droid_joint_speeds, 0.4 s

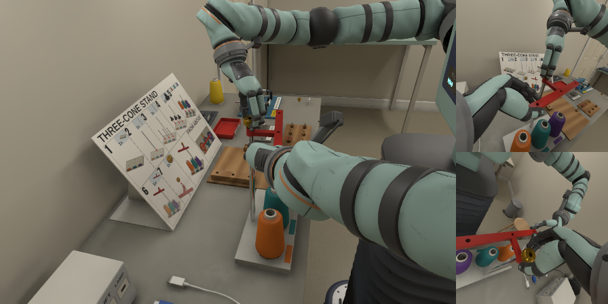R joints 90 11 -50 54 143 -112 -31, 458 107 304, -1 1 -100, -63 78 1, 31, tips 13 18 104, 20 61 105, 6 62 105. L joints 65 98 -79 130 149 -9 6, 395 184 276, -13 -81 -57, -99 16 0, 13, tips 13 -24 105, 20 -50 106, 6 -49 105. Torso joints 301. Base. Camera 325 627 587, 28 -78 -55, -95 -29 -7

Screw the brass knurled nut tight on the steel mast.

[0.34, -0.44, 0.02, -1.04, 0.62, -1.01, -0.57, 0.62, 0.000, 0.000, 0.000, 0.000, 0.000, 0.000, 0.000, 0.000, 0.000, 0.03, 0.00, -0.03, 0.00, -0.03, 0.01, 0.02, 1.00, 0.000, 0.000, 0.000, 0.000, 0.000, 0.000, 0.000, 0.000, 0.000, 0.000, 0.000, 0.000, 0.000]
